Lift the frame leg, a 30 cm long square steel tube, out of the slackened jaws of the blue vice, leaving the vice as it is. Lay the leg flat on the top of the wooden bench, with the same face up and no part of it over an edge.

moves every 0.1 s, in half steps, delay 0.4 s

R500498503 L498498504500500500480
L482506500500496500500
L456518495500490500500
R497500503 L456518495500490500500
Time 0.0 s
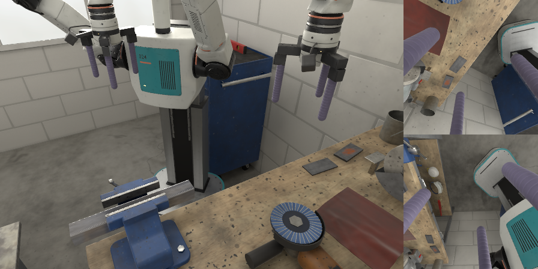C535 R435572430500600500405500530116e357516489 L557571385500600500405500530116e491504458

L477506498e505492512
R498498504 Le530480519
Le534480521
Le534482518
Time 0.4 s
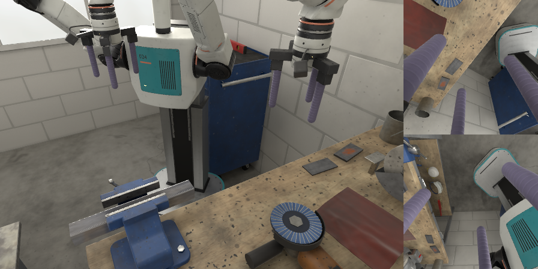C535 R435572430500600500405500530116e357516489 L552574384500600500403500526096e488505458

L496498501500500500480e533484517
L464512494500492500500e501496510
L424532488499482498460
L402542484499478498500
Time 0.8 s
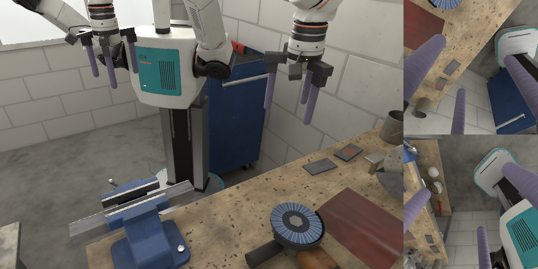C535 R435572430500600500405500530116e357516490 L550574384500600500403500525096e491502463

L399542484500478500500
L402542484500478500500e462514498
L406542486498478501500e484502506
L406542486498476501500e493502504
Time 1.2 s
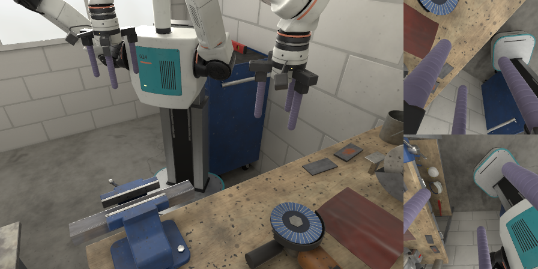C535 R435572430500600500405500530116e357516490 L540579382500600500401500516066e491501466

L405542487500476503500e500502497
L402542484500478503500e509500492
L403542483498478501500e514500485
L408542484500478500500e516502481
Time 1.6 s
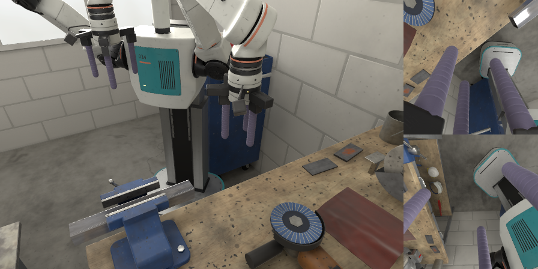C535 R435572430500600500405500530116e357516489 L520588378501600500400501501056e482504467

L415538486500480500500e509506477
L433528489498484501500e503508479
L452520493498490501500e506508482
L473510497498494501500e507504486
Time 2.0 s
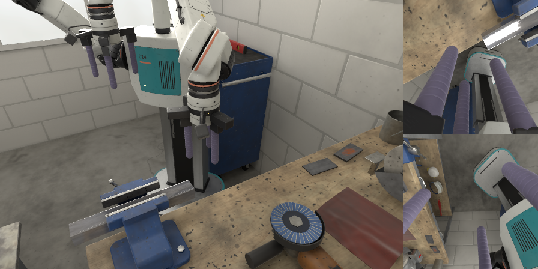C535 R435572430500600500405500530116e357516490 L499598374500600500402500483056e482504466

Le504502489
L500498503
hold
hold
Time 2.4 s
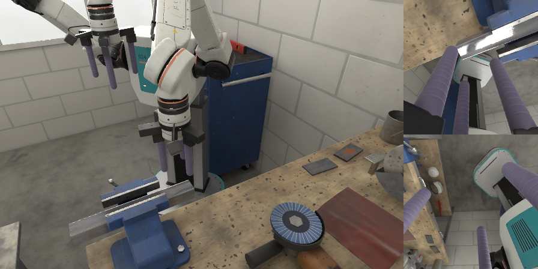C535 R435572430500600500405500530116e357516490 L483606371501600500405501470056e483505463

hold
hold
L501496504
hold
hold
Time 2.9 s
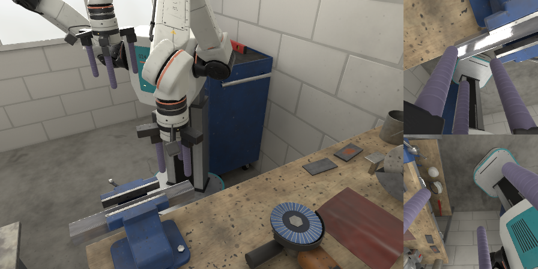C535 R435572430500600500405500530116e357516490 L482606371500600500405500470056e484505462

hold
L500518500505494488500e482520479
L500540500509488474500e465536462
L497556500514484464500e459550446
L499558498516482460500e464558436
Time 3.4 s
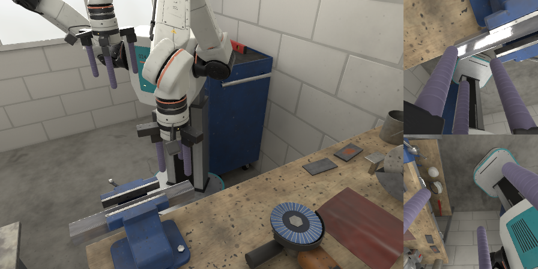C535 R435572430500600500405500530116e357516490 L482606371500600500405500470056e484504463

L500556500514484467500e475556440
L503546503509488477500e490544451
L504532505e503526466
L503520503e509514477
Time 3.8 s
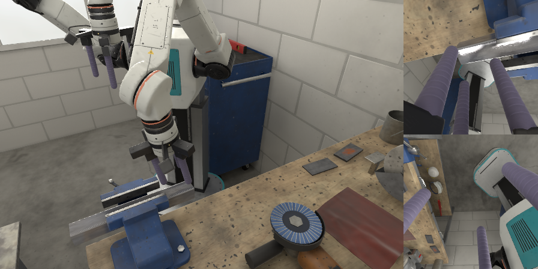C535 R435572430500600500405500530116e357516489 L482615370520597509410523462056e478511456

L501512504500500500500e511506482
L500504503500500500460e512504487
L500500500500500500460e508504491
L498500501500500500460
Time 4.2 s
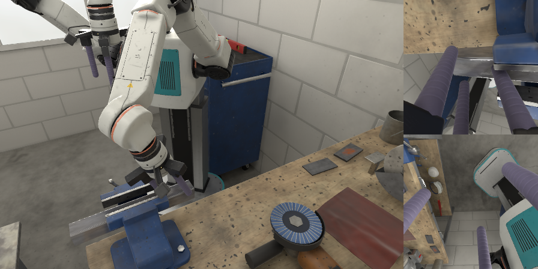C535 R435572430500600500405500530116e357516490 L482625370533593517418537457056e475519446

L498498501500500500460
L498498501500500500460
L498498501498500501490
L498498501498500501490
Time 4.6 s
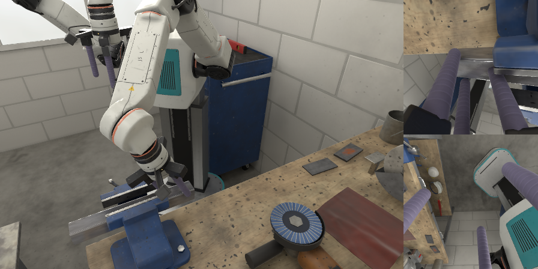C535 R435572430500600500405500530116e357516490 L482626370533593517418538457046e478519445

L500498503501500502490
hold
hold
L500498503498500501500
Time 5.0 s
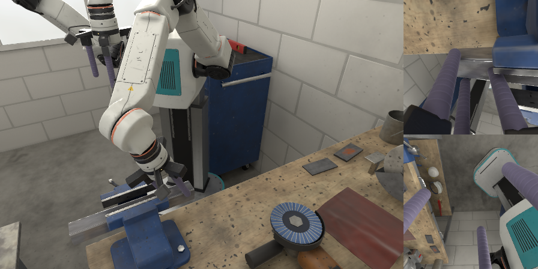C535 R435572430500600500405500530116e357516490 L482626370534593517418538457046e477519445

hold
hold
L498496504
L497494505e515498493
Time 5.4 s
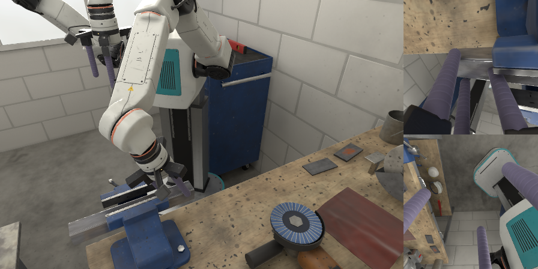C535 R435572430500600500405500530116e357516490 L482626370534592518418538457046e478519445

L498490504e523494490
L500484503e523494493
L498474501
L498464501
L498444501497500505500
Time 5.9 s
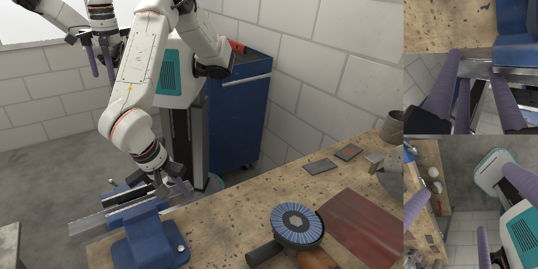C535 R435572430500600500405500530116e357516490 L482626371534592518418539457046e478519445

L498428501
L498420501
L498422501
L501450502
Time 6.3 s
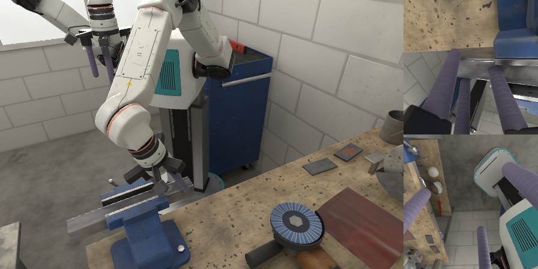C535 R435572430500600500405500530116e357516490 L482622371535592518418539458046e481517445

L498480501
L498496501
hold
L500496503497500505500
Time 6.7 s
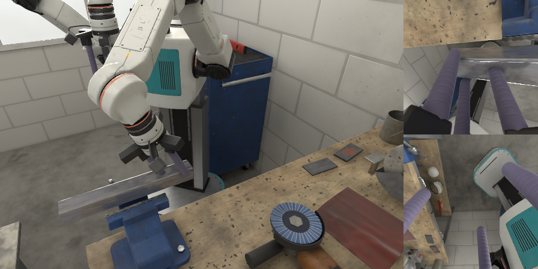C535 R435572430500600500405500530116e357516490 L482608371534592517418539458046e483512450

L500494503
L515494505
L542494512497500505500
L569494520
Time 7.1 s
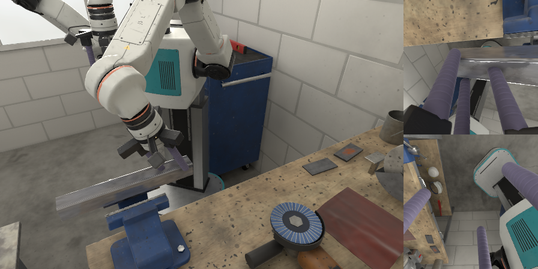C535 R435572430500600500405500530116e357516490 L482604371535592518418539458046e483512450

L590494525
L600494528
L601494529e554476511
L601494529e556480513
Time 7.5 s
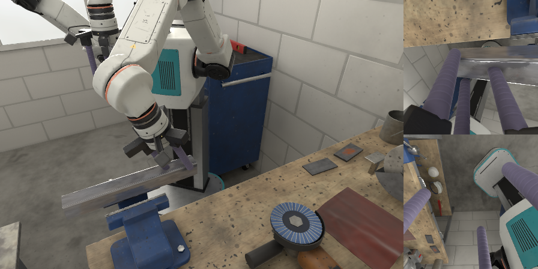C535 R435572430500600500405500530116e357516490 L486604372534592517418538458046e486510452

L600494528497500505500e556482513
L600496528e557484512
L598498529e559488510
L596510529e556494504
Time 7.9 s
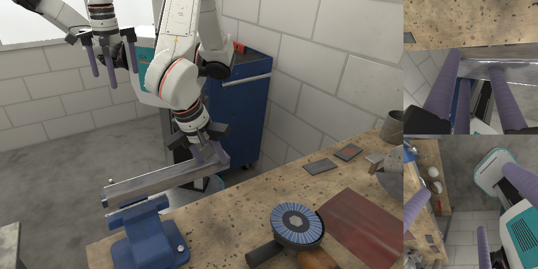C535 R435572430500600500405500530116e357516490 L508604377533593517418537457046e496504456

L592526527e554500496
L580546523e549506484
L564568519e541516471
L543582513e530524458
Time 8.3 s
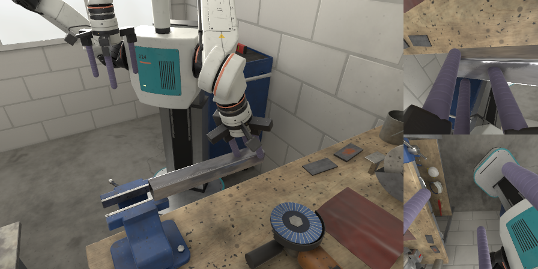C535 R435572430500600500405500530116e357516490 L531605383532593517417537457046e507500460

L523588509e522530449
L508580503495500504500e515530450
L500568503e512530456
L494550502e511524467
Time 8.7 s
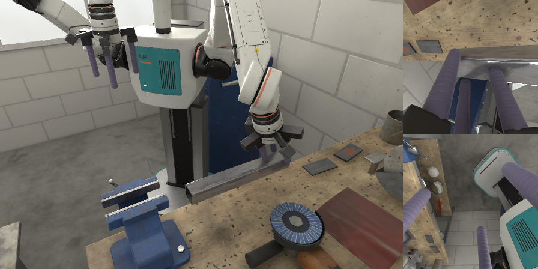C535 R435572430500600500405500530116e357516490 L550616388532593517417537457046e517501458

L494532502e512518477
L494516502e511512485
Le512508492
Le513504497
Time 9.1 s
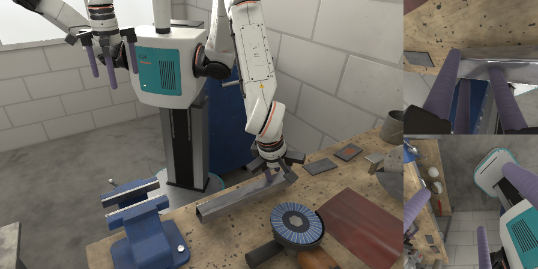C535 R435572430500600500405500530116e357516490 L554636389533593518418537456046e518507447

L497496503e516504500
Le516504497
Le516504497
Le516504497
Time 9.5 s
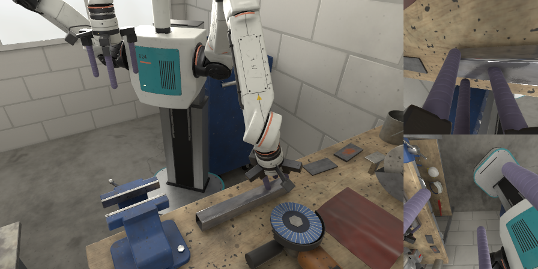C535 R435572430500600500405500530116e357516490 L553641389533593517418537457046e517509444

L500498503500500500526
hold
L497496503
hold
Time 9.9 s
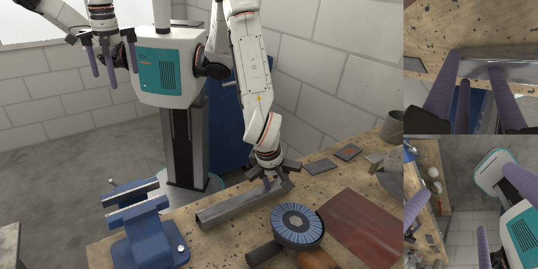C535 R435572430500600500405500530116e357516490 L553641389533593517418537457046e517509444

hold
hold
L497484503
L497456503498500501500
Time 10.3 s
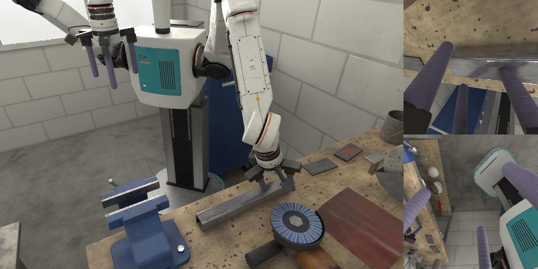C535 R435572430500600500405500530116e357516490 L553641389534593517418538457072e517510444

L498430501
L498410504
L498410504
L498424501e506482532
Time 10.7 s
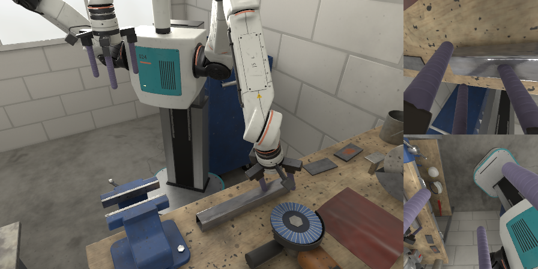C535 R435572430500600500405500530116e357516489 L553639389533593517418537457072e517509445

L500450500
L501478502
hold
hold
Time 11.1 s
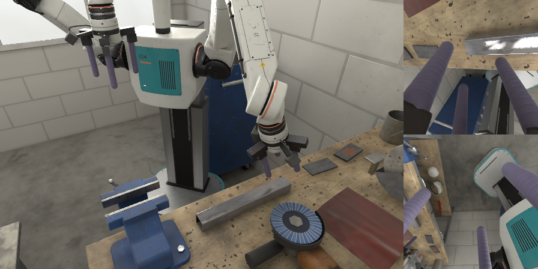C535 R435572430500600500405500530116e357516490 L553620389532593516418536456072e517502456

hold
hold
hold
L497496503
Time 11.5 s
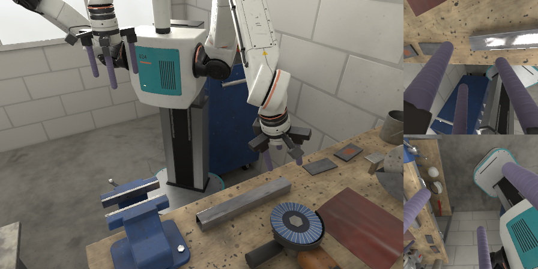C535 R435572430500600500405500530116e357516489 L553616389532593516418536457072e518500459

hold
hold
L498498504
hold
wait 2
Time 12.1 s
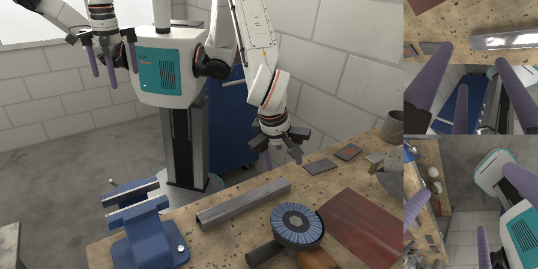C535 R435572430500600500405500530116e357516489 L553616389532593517418536457072e518500459

hold
hold
hold
hold
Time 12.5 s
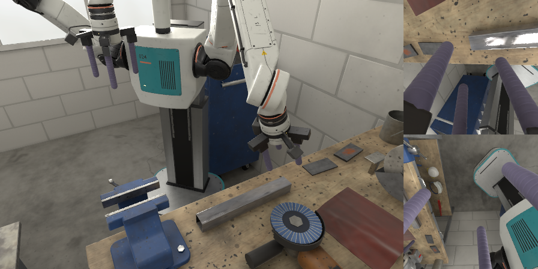C535 R435572430500600500405500530116e357516489 L553616389532593517418536457072e518500459

hold
hold
hold
hold
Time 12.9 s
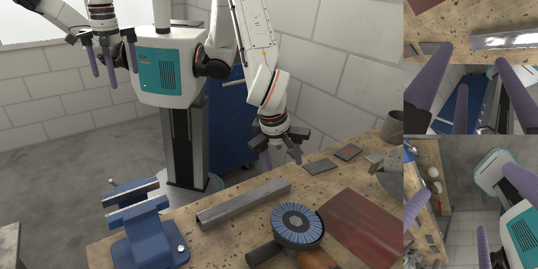C535 R435572430500600500405500530116e357516489 L553616389532593517418536457072e518500459

done
